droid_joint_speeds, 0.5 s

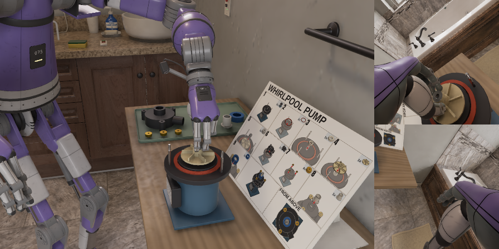R joints 17 28 25 131 36 -94 1, 391 -344 221, 0 0 -100, 100 0 0, 96, tips 15 -12 123, 21 106 124, 4 106 125, -13 107 122. L joints 95 30 -88 83 71 -46 9, 577 27 196, 0 1 -100, -68 73 1, 23, tips 15 -27 124, 23 -66 125, 6 -66 125, -10 -43 55. Torso joints 468. Base. Camera 921 -576 596, -47 76 -45, 85 53 1

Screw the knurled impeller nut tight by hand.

[-0.01, 0.00, 0.00, -0.01, 0.00, 0.01, -0.01, 0.00, 0.000, 0.000, 0.000, 0.000, 0.000, 0.000, 0.000, 0.000, 0.000, 0.000, 0.000, 0.000, -0.12, -0.32, 0.10, 0.12, -1.06, -1.15, 2.22, 0.73, -0.001, 0.003, 0.000, 0.000, -0.002, 0.000, 0.000, -0.003, 0.000, 0.000, 0.004, 0.018, 0.002, 0.000, 0.000, 0.000]
